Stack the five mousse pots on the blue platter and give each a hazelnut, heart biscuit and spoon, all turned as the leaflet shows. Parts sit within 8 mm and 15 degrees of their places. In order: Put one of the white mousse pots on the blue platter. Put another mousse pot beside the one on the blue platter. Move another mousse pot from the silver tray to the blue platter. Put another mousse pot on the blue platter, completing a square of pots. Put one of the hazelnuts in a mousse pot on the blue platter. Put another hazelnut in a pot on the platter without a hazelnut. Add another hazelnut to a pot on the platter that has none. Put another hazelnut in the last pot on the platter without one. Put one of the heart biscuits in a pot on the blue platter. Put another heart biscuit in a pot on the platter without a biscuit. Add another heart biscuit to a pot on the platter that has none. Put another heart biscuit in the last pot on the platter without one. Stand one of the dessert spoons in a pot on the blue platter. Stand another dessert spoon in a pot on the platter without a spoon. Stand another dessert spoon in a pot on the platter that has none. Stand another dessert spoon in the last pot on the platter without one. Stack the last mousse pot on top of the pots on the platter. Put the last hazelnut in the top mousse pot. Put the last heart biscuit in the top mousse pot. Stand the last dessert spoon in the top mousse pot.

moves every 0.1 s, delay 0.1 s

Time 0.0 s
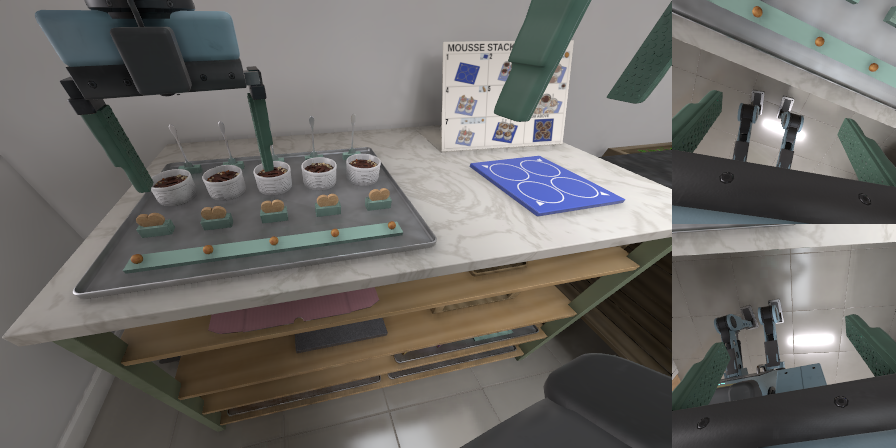C541 R544511294500600499594500535110e610475260 L467530305500600501594500535110e415498253 E479541

hold
R500498500 L500498500
R500494499e500494498 L500494500e500503504
R500489499e500487496 L501488499e500503507
R500484499e499481495 L501483499e501498506
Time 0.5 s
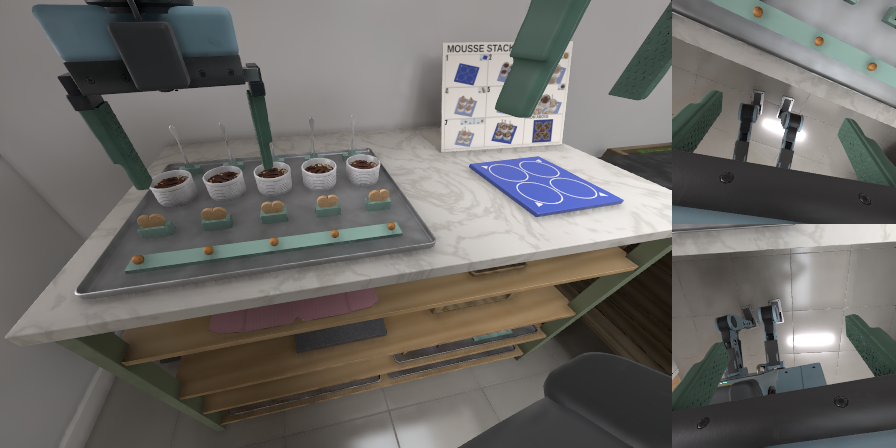C541 R544511294500600499594500535110e609475260 L467529306500600501594499535110e415501255 E479541

R501480500e499479495 L500479499e503493504
R500475500501500500500e498478495 L500476500e504490503
R500474500e498478496 L500475500501500500500e505488503
R500476499e498478496 L500476500e505487502
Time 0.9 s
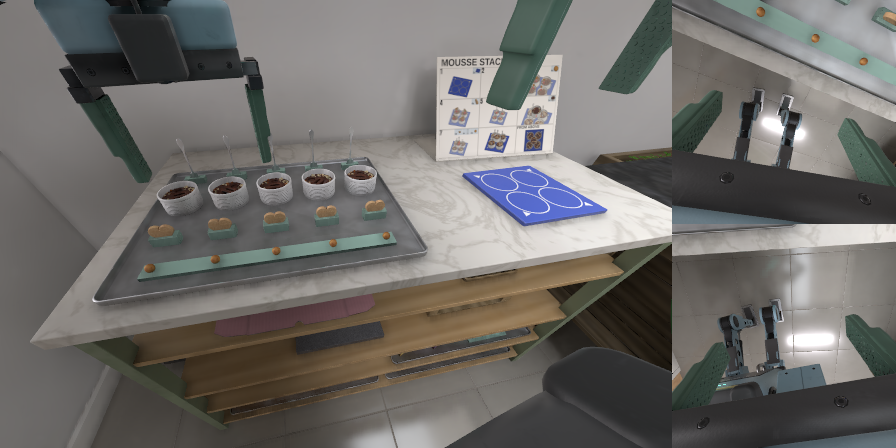C541 R543509297500600500594500535110e608474260 L466527308500600501594499535110e416506259 E479541

R500479500e498479497 L500479500e505486501
R500481500e499480497 L500481500e504486501
R500481500e499480497 L500480500e504484500
R500481500e499480497 L500481500e504482499
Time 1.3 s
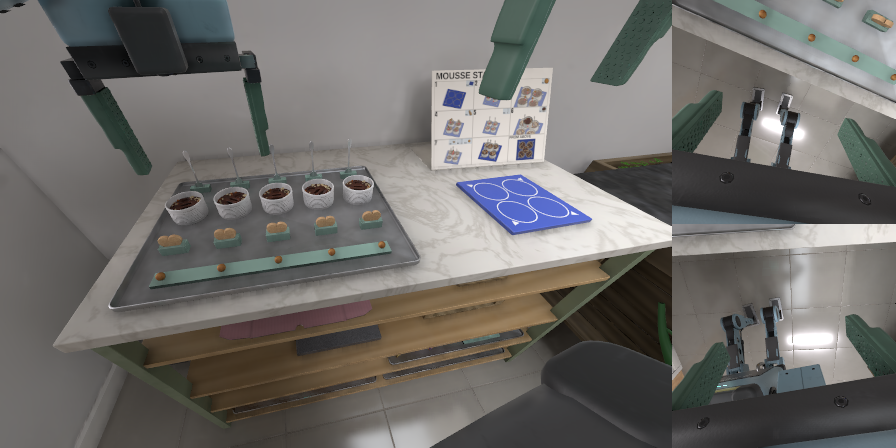C541 R542509299500600500594500535110e606474261 L465527310500600502593499535110e417508261 E479541

R500481500e499481498 L500482500e503482498
R500480500e499481498 L500480500e503481498
R500480500e499480497 L500480500e503480498
R500480500e499479497 L500480500e503480498
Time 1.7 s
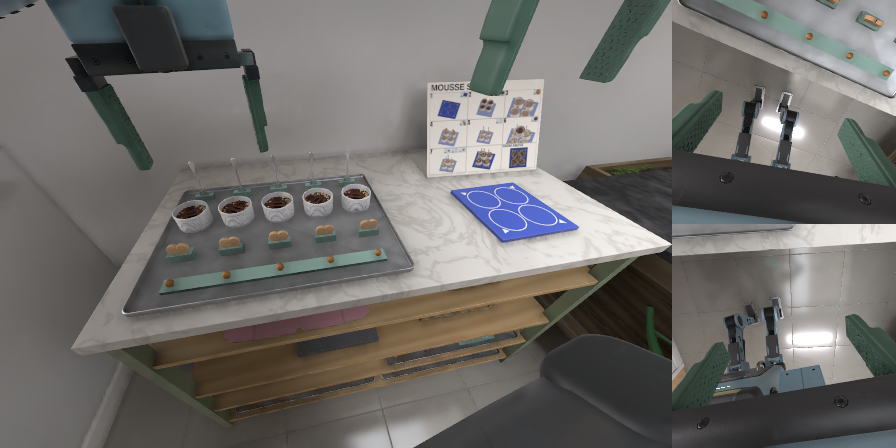C541 R541509301500600500594500535110e605474262 L465527312500600502594499535110e418508263 E479541

R500479499e500479497 L500479500e503479497
R500479500e500478497 L500479500e503479497
R500479500e499477496 L500479500e503479497
R500479500e499477496 L500479500e504479497
